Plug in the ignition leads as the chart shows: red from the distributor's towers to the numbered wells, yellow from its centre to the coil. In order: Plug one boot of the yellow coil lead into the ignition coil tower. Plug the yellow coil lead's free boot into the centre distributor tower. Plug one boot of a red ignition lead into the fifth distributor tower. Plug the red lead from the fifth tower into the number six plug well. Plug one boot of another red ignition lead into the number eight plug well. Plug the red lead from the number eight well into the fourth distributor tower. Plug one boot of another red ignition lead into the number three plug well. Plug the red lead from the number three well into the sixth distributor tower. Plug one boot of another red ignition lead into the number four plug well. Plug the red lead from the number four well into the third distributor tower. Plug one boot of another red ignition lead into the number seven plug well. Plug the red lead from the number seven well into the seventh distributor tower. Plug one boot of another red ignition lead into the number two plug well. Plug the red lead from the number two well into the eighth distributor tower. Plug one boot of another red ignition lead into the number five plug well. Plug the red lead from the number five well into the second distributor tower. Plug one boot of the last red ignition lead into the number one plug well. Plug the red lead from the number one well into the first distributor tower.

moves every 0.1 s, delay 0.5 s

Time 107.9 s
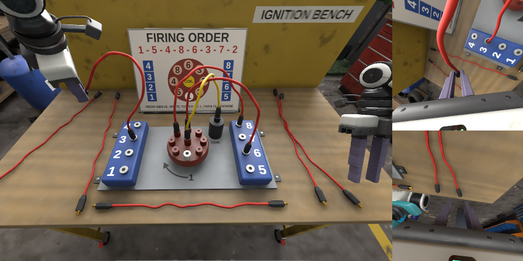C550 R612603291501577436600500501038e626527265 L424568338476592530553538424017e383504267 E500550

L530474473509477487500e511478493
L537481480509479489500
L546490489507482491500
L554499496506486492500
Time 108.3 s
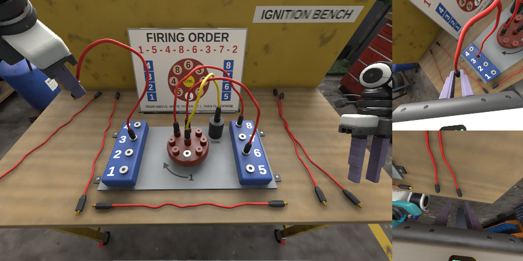C550 R612603291501577436600500501038e626527265 L434552323481590538584535458017e381497259 E500550

L560505502505488493500e552473522
L563508504505489493500e559476522
L564509504505490493500e562481520
L563509505505490493500e563487517
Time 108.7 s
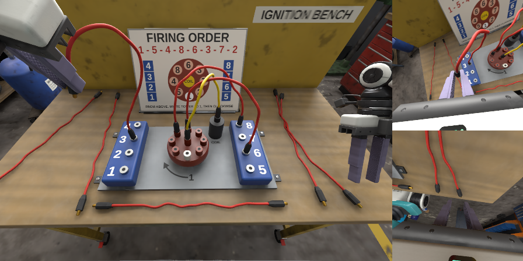C550 R612603291501577436600500501038e626527265 L447542313482587546597523494017e391486260 E500550

L563509505505490493500e564493513
L561511506505491494500e562499510
L552515508505492495500e554504508
L539521511504493495500e542509509
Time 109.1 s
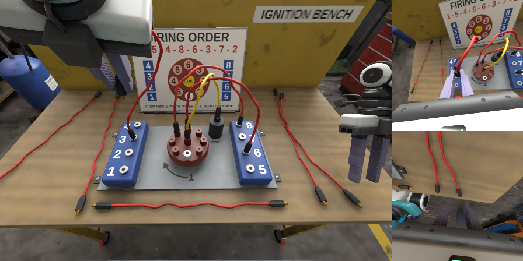C550 R612603291501577436600500501038e626527265 L470544313481585548598515512017e409477267 E500550

L522530515502496496500e526512511
L507537520501499498500
L498541522501500499500
L494544522
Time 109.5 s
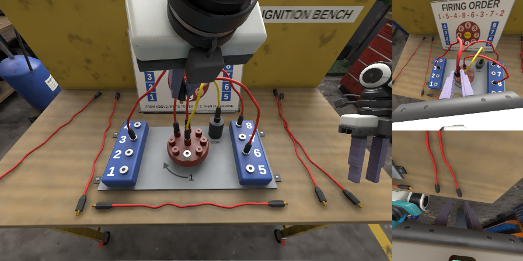C550 R612603291501577436600500501038e626527265 L499549315480583551595505529017e443474274 E500550

L492544521
L492542520e504519514
L494537516e505516511
L496530511
